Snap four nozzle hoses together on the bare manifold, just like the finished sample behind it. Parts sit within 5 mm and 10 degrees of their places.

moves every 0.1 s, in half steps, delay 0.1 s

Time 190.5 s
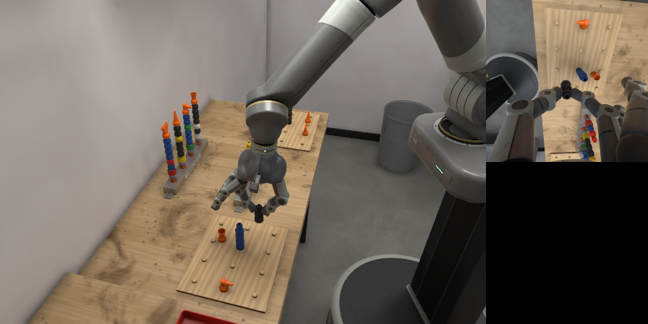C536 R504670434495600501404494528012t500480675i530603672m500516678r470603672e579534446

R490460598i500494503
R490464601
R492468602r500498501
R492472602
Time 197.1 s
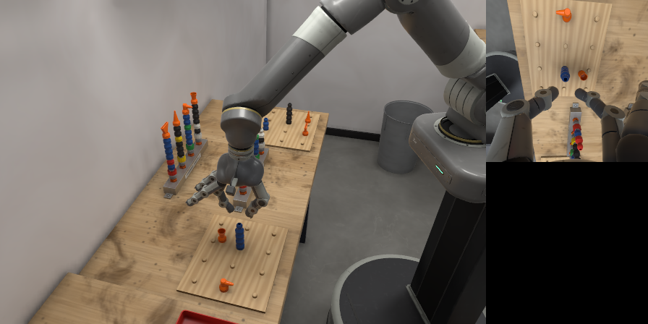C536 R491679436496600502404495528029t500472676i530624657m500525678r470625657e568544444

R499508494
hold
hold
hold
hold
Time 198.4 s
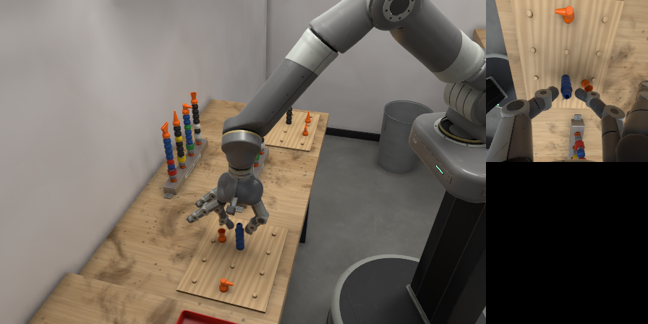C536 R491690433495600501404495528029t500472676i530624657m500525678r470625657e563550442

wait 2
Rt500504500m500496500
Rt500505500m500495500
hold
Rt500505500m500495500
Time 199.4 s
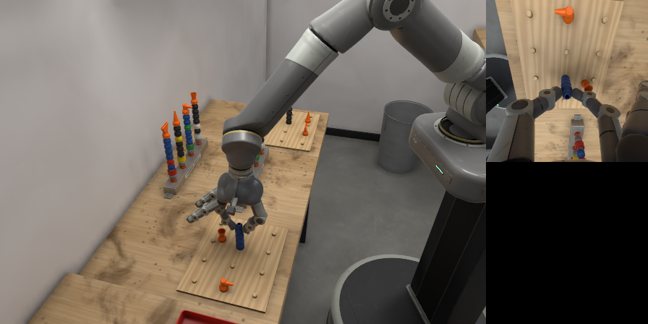C536 R491690433495600501404495528014t500480676i530624657m500518678r470625657e563550442

Rt500503498i500498502m500494497r500497502
Rt500506497i500493506m500489495r500493506
R500498500t500507497m500488495r500493506
R500480503i500492506m500489496r500492506
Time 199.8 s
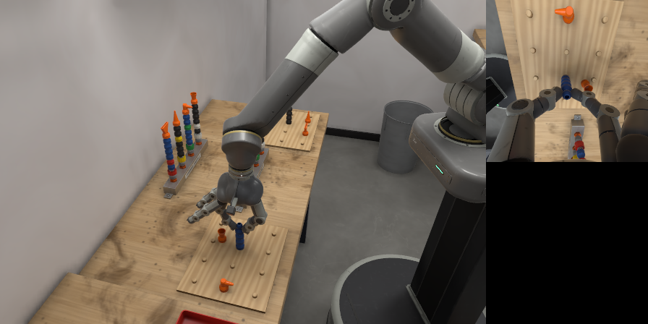C536 R491690433495600501404495528012t500480675i530621660m500516677r470621660e563550442

R501460508i500492506r500492506
R503442531t500507498i500492506r500492506
R502432556i500492505r500492505
R501432574i500492505r500492505
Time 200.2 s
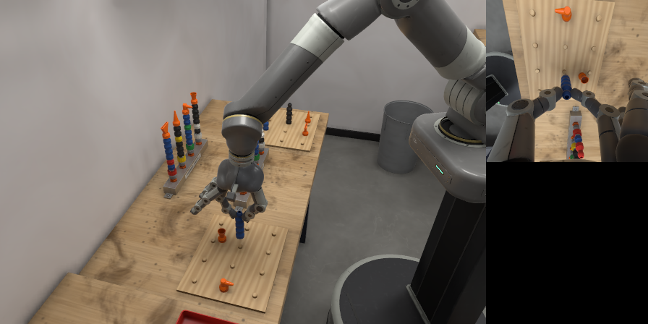C536 R491680438495600501404494528012t500480675i530612667m500516677r470612667e566545444

R503434583i500492505r500492505
R503438586i500492505r500492505
R504442588i500493504r500492505
R503446593
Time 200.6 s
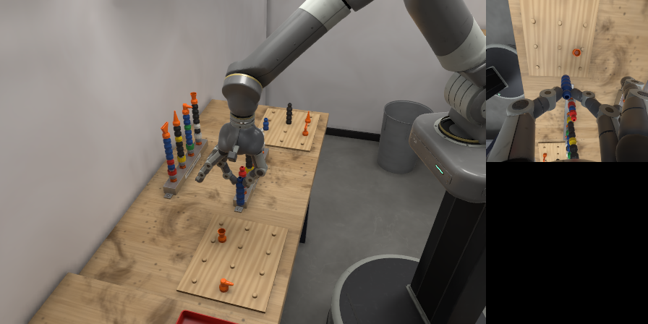C536 R492667454494600501404494528012t500481675i530604672m500516677r470603672e573537454

R503450593
R502456592i500498501r500499500
R502468587
R503490566
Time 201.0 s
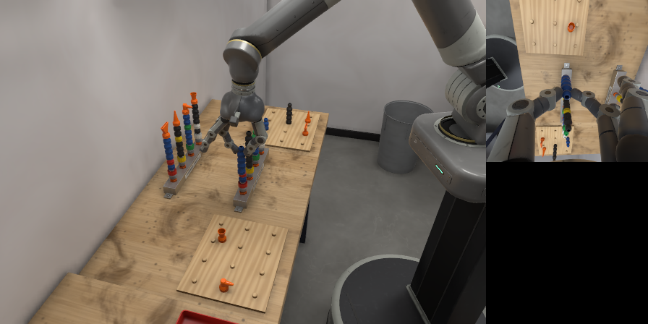C536 R493655477495600501404495528012t500481675i530599675m500516677r470597676e578533462

R501512540r500499500
R498514516i500499500r500498501
R499504504
hold
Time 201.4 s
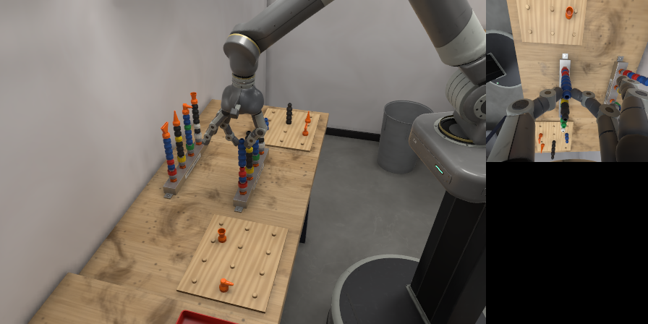C536 R493656484495600501404495528012t500481675i530597675m500516677r470596676e577533466

Ri500498501r500498500
hold
R498506499
R498512499
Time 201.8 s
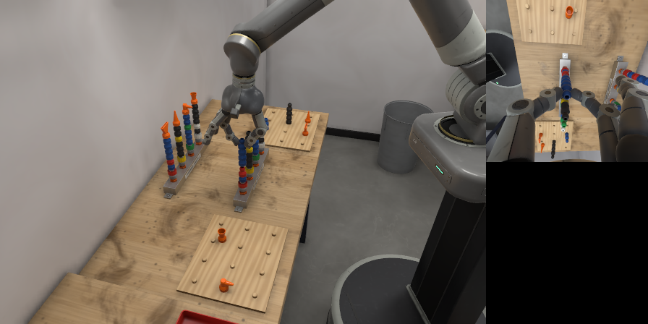C536 R493656484495600501404495528012t500481675i530596676m500516677r470594676e578533466

R498516499
R498520499
R501522498
R500520500
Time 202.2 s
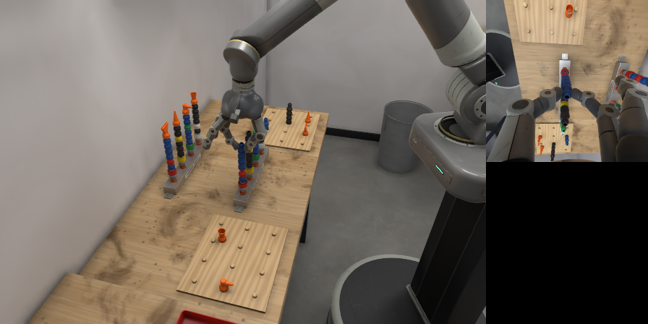C536 R493660484495600501404495528012t500481675i530595676m500516677r470594676e576535466

R500518500
R503520500t500504499i500501499m500494499r500502499
R503522500t500503499i500506497m500495499r500507497
R500524500i500509495m500494498r500509496
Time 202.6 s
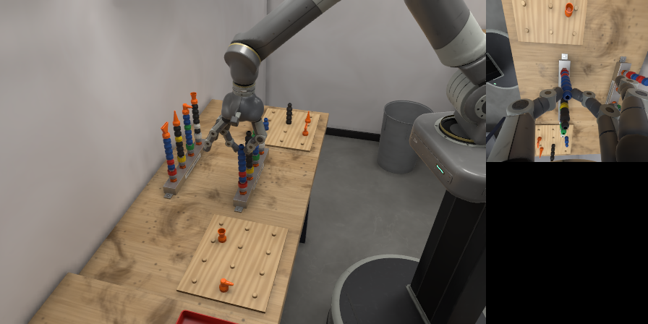C536 R493662484494600501404494528012t500481675i530595676m500517677r470595676e575535466

Ri500509495r500509496
Ri500507496r500507497
R503522500
hold
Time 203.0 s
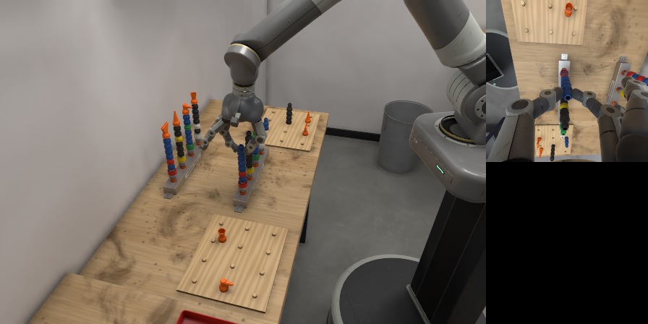C536 R493662484494600501404494528012t500482674i530606671m500517676r470606671e574536467

R501520498i500502499r500501499
R501512498
R500504500
R500498500
R500494500
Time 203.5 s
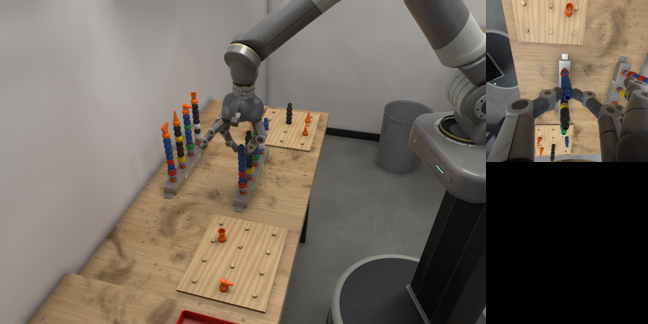C536 R493662484495600501404495528012t500481675i530607670m500517677r470607670e575535466

R501494498
hold
Rt500506498i500497502m500492497r500497502
Ri500494503m500490497r500495503
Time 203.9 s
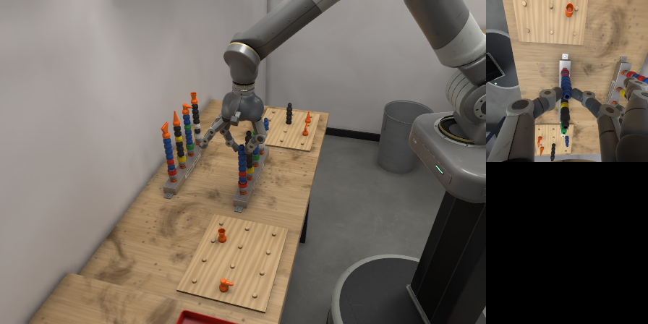C536 R493661484495600501404495528013t500480675i530608670m500517677r470607670e575535466

R500498500t500505498i500496502m500492497
R500500500t500501499i500501500m500498499r500500499
R500502500t500499500i500505498m500501500r500504498
Rt500497500i500504498m500503500
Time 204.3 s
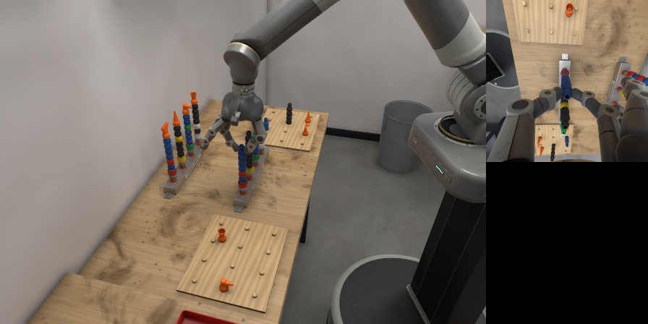C536 R493661484495600501404495528013t500480675i530605671m500517677r470603672e575535466

Rt500496500m500504500
Rt500495500m500505500
Rt500494500i500508494m500506500r500508494
Ri500513491r500512491
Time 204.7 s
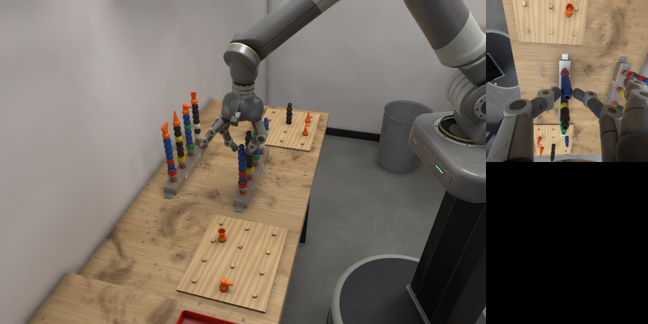C536 R493661484495600501404495528021t500476675i530608670m500521678r470608670e575535466

R502498501i500514490m500503500r500513490
R500478503i500510492r500510492
R502458511r500507495
R508452540i500503497m500501500
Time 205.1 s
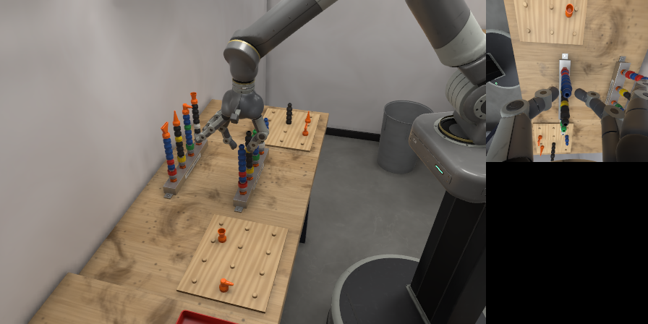C536 R493658484495600501404495528028t500473675i530621660m500525678r470621660e576535466

R515458569i500505496r500502498
R518476589
R521496598
R522510601i500501499r500501499
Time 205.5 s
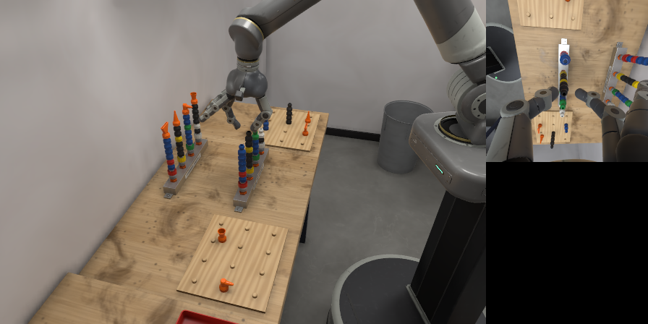C536 R496651500495600501404495528029t500473675i530624657m500525678r470624657e580532471

R519516601
R520522600
R521526598
R521530598
